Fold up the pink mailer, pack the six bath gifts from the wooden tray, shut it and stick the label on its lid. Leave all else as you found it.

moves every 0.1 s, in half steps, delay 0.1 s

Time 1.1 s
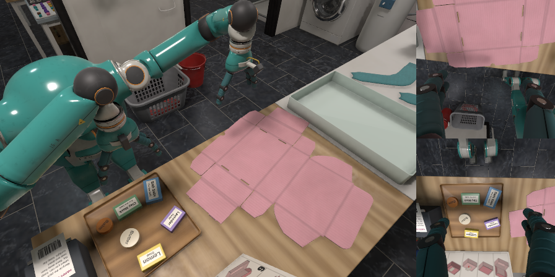C549 R449623336499600500576501565126t500425646i512574647m488574647e394597297 L520620406500600499424500435126t500575645i512426647m488426647e498596469

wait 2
R500502500 L500502500e493486505
Re498496498 Le487472510
Re498492498 Le485466512
Re496492497 Le485462512
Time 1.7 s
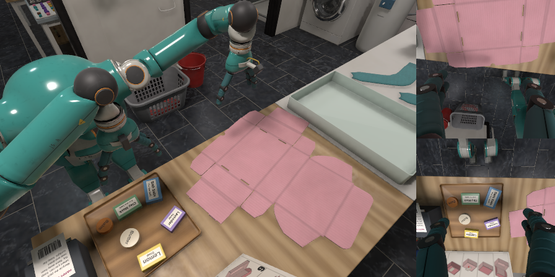C549 R449623336499600500576501565126t500425646i512574647m488574647e393597297 L520620406500600499424500435126t500575645i512426647m488426647e496593470

R500502500e496490497 L500502500e485460510
Re494488497 Le487460510
R500502500e494486497 Le491462509
Re494484497 Le493460509
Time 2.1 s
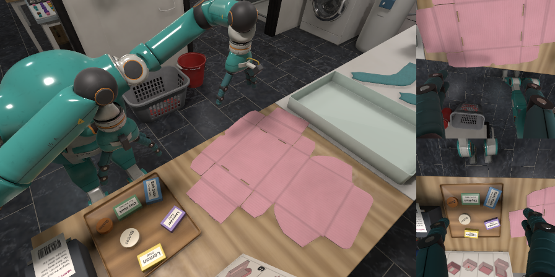C549 R449623336499600500576501565126t500425646i512574647m488574647e392595297 L520621406500600499424500435126t500575645i512426647m488426647e493585472

Re492482497 Le495462507
Re492480499 L500504500e497466506
R500502500e490480499 Le499468506
Re490478501 Le501470506
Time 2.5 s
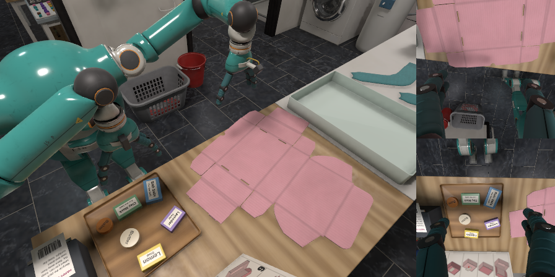C549 R449623336499600500576501565126t500425646i512574647m488574647e391590296 L520621406500600499424500435126t500575645i512426647m488426647e492577474

Re490478501 Le503474506
Re488476504 Le504478503
Re489476506 Le506482503
R500500500502500500500e487474508 Le506486503
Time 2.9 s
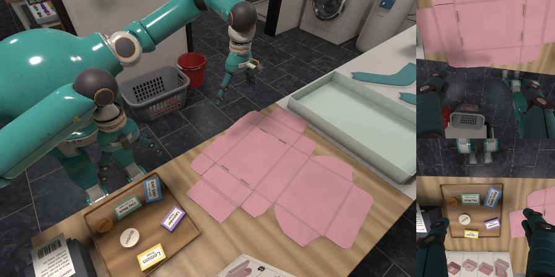C549 R449624336499600500576501565126t500425646i512574647m488574647e388585297 L520621406501600499424500435126t500575645i512426647m488426647e493571475

Re485472510 Le506488503
R500500500e486468514 L500500500e506490503
Re486468516 Le504492503
R500500502500500500500e488474516 Le502496502
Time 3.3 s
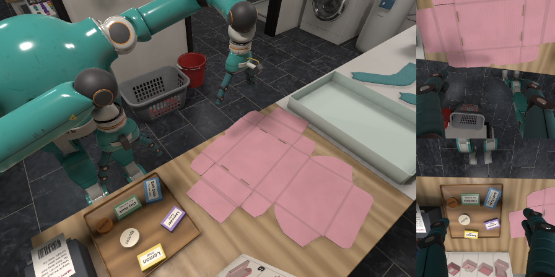C549 R449623336499600500576501565126t500425646i512574647m488574647e385579299 L520620406501600499424500435126t500575645i512426647m488426647e494569476

Re492482513 L500500500e500498502
R500498500e493484511 Le500498502
R500496500e493488509 L500496500
Re495490507
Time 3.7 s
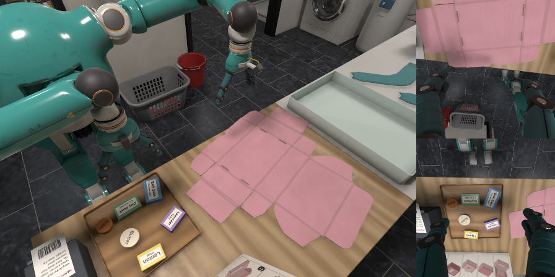C549 R449624336499600500576501565126t500425646i512574647m488574647e383574302 L520621406500600499424500435126t500575645i512426647m488426647e495568476

hold
hold
hold
hold
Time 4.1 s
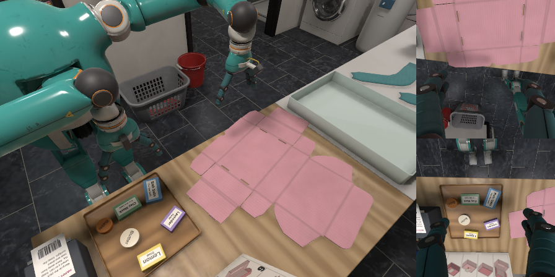C549 R449624336499600500576501565126t500425646i512574647m488574647e382573303 L520621406500600500424500435126t500575645i512426647m488426647e495568476

hold
hold
L498498498498500500500
L493502495496500502500
